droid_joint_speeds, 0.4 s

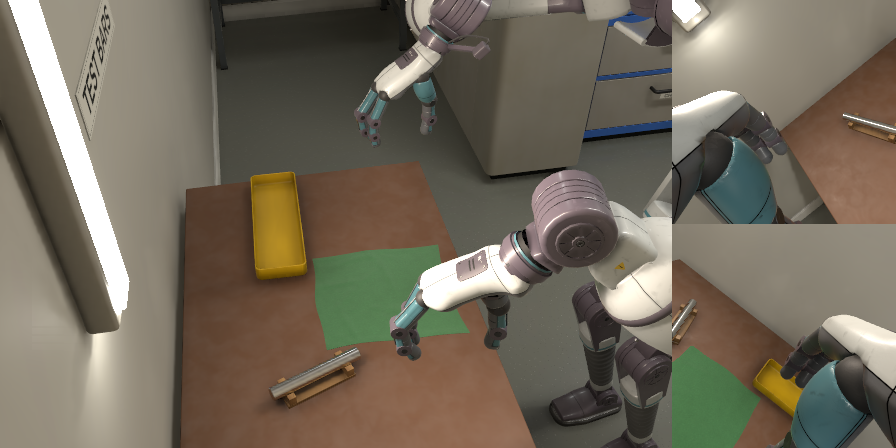R joints 84 46 -54 128 49 -102 66, 627 -134 1148, 0 0 -100, 100 -4 0, 83, tips 22 6 153, 30 109 155, 6 110 154. L joints 68 49 -21 99 61 -90 5, 760 380 1166, 0 0 -100, -95 32 1, 83, tips 22 -6 153, 30 -109 155, 6 -110 154. Torso joints 512. Base. Camera 1069 928 1897, -21 -73 -65, -95 31 -4

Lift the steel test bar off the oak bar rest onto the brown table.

[-0.30, 0.27, -0.04, 0.18, -0.19, 0.20, 0.10, 0.57, 0.000, 0.033, 0.000, 0.000, -0.035, 0.000, 0.000, -0.034, 0.000, 0.02, -0.28, -0.18, -0.30, 0.15, 0.19, -0.64, 0.57, 0.000, -0.033, 0.000, 0.000, 0.037, 0.000, 0.000, 0.033, 0.000, 0.001, 0.000, 0.000, 0.000]
